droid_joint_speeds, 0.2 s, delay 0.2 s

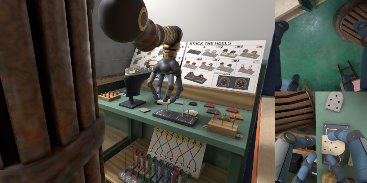R joints 54 -12 -44 103 -6 -109 53, 407 -223 98, -25 8 -97, 42 -89 -18, 52, tips 0 -31 177, 42 -6 180, -6 41 180, -31 0 177. L joints 98 -36 -52 137 -29 -110 27, 348 353 277, 0 0 -100, 0 -100 0, 195, tips 0 110 179, 110 0 179, 0 -110 179, -110 0 179. Torso joints 651. Base. Camera -295 -320 321, 92 29 -27, 30 -96 0

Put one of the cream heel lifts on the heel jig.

[0.00, 0.00, 0.01, -0.05, -0.01, 0.07, 0.00, 0.81, 0.000, 0.000, 0.000, 0.000, 0.000, 0.000, 0.000, 0.000, 0.000, 0.000, 0.000, 0.000, 0.00, 0.00, 0.00, 0.00, 0.00, 0.00, 0.00, 0.00, 0.000, 0.000, 0.000, 0.000, 0.000, 0.000, 0.000, 0.000, 0.000, 0.000, 0.000, 0.000, 0.000, 0.000, 0.000, 0.00]
